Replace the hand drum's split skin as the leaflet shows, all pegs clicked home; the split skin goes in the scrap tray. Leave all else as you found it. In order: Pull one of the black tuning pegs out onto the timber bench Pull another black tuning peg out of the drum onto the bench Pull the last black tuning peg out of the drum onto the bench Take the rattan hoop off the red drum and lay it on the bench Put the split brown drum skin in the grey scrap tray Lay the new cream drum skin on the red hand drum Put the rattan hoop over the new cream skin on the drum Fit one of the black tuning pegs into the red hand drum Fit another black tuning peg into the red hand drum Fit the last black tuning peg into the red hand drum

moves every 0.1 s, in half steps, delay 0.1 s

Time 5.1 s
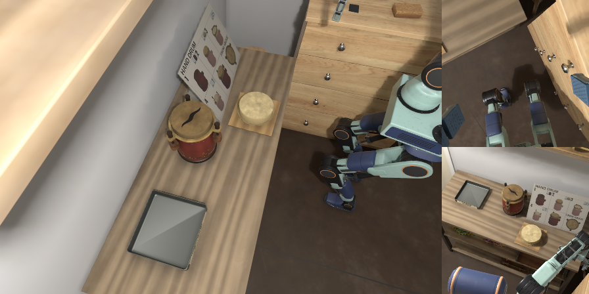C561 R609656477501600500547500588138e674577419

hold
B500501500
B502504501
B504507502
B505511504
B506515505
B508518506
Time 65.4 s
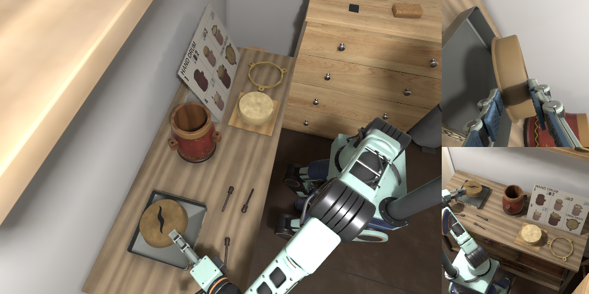C561 R465713283435534568477406524037e554629281

R500540500
R500530500
R500520500500500500515
R500508500500500500513
R499500502
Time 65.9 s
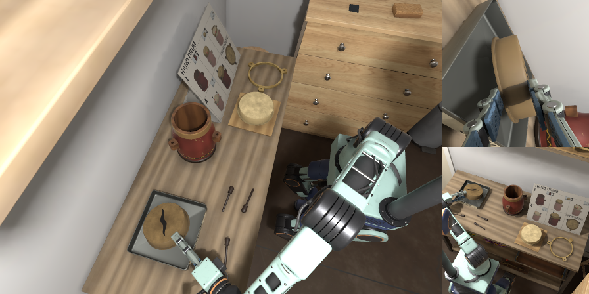C561 R465721283435533568477406524039e553634280

hold
hold
hold
R500498500
hold
hold
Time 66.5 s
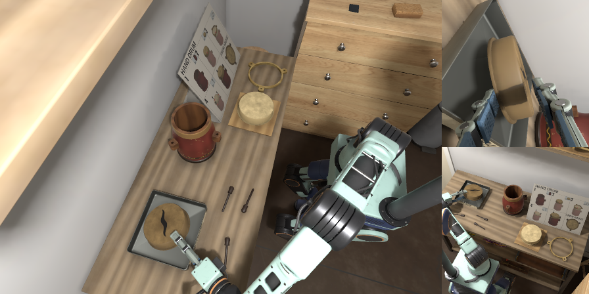C561 R465721284435533568477406524050e553634280

hold
R496498504487500489504
R491496509476500477500
R490496511471500472500
R493502505472500475500
R497502501474500476500
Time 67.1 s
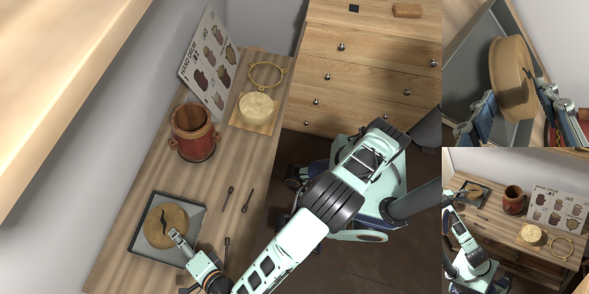C561 R464720285441551562465414537054e551625288

R502500496478498478500
R506494492483498485500
R512490486489500490500
R517480484
R521468484498500499503
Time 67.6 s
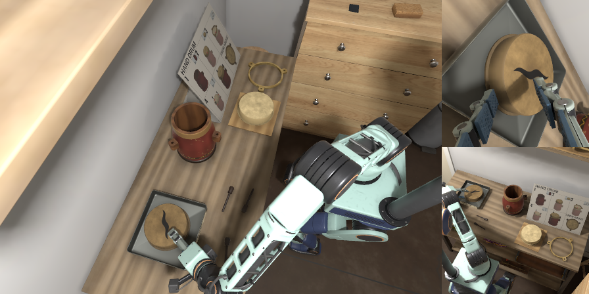C561 R465720284451570551451429551054e549617298

R534458503500500500503e521462517
R547456530500502500497
R556466562
R564480583
R566492596505512498500
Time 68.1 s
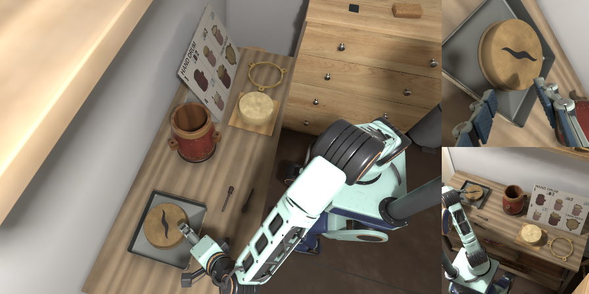C561 R477709291451571550451430552052e559601306

R566498600509524496500
R562504600512530495500
R562506605513534495500
R562510605515536496500
R560510604516536499500
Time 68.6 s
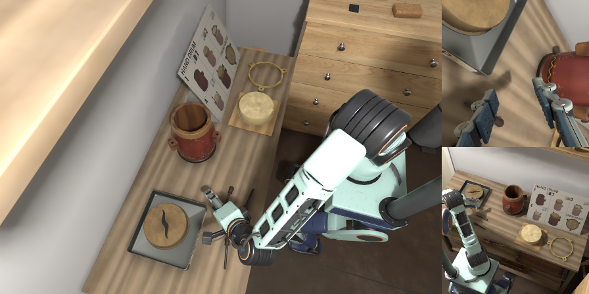C561 R495710318466567566462426555052e562597311

R559512601518534500500
R558514603520534501500
R558516603521532502500
R557518605522530504500
R556520604524528505500
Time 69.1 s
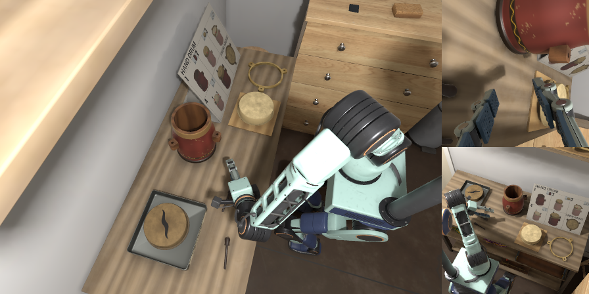C561 R509713343486555582478417552052e558599311

R554522603526528506500e454542497
R553524600526526506500
R549524598525524508500
R543524588525520508500
R535528578523516507500
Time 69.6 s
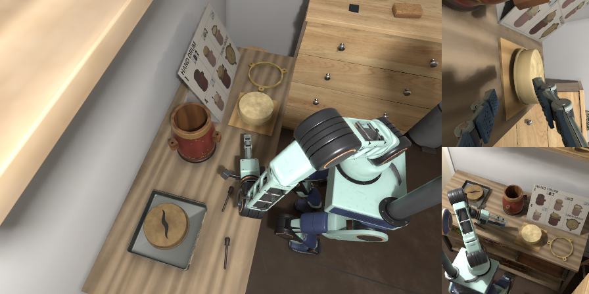C561 R525719374506532595496405532052e544614310

R525528562519512507500
R517524546513510504500
R509514527508506502500
hold
hold
